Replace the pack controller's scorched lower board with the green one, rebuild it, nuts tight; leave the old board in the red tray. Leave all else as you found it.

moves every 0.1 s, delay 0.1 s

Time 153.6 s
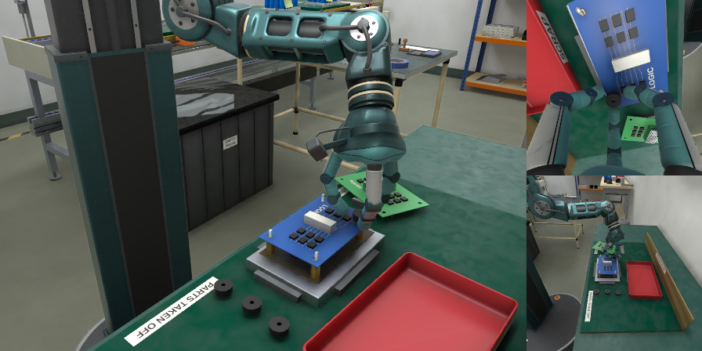C527 R540583393500600501508499600035t500474652i522513652m477513652e481517435

R501500500500554500500
R500500500500554501500
R500499499501555501500
R500499499501554500500
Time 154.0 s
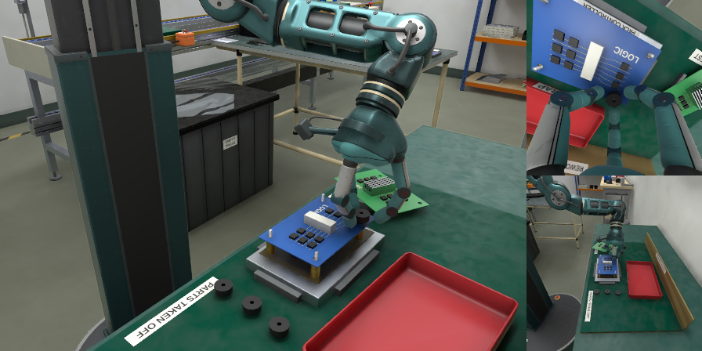C527 R541583393501600500572499569035t500474652i522513652m477513653e496508429

R500499499500554500500
R500500500500554500500
R500500499500554500500
R499499499501554500500
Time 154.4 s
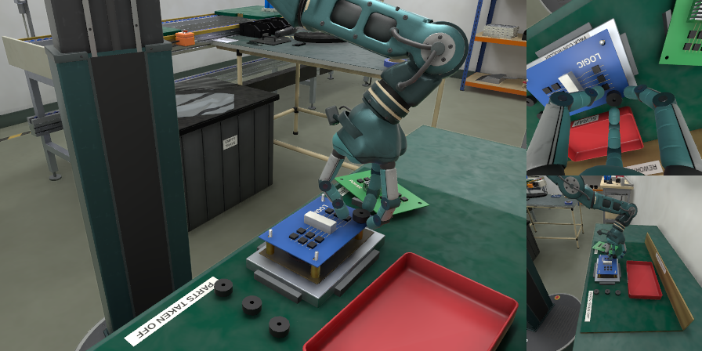C527 R541583393501600500600499493035t500474652i522513652m477513653e505498419

R500499499501555500500
R499500500500555500500
R499500500500554500500
R499500500501554499500
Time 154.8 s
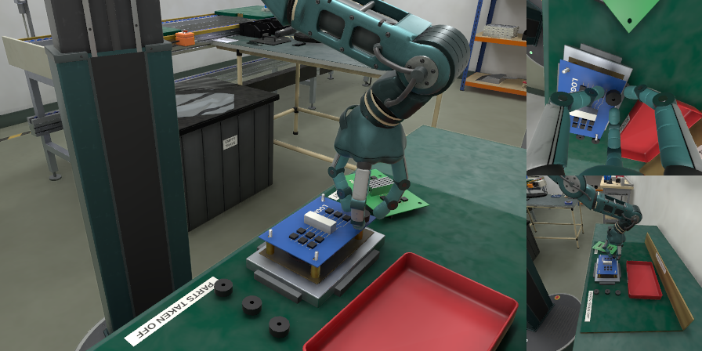C527 R541583393500600499554500416035t500474652i522513652m477513653e501498413

R500500500500554499500
R499501501500554500500
R499501501501555500500
R499500500500555500500
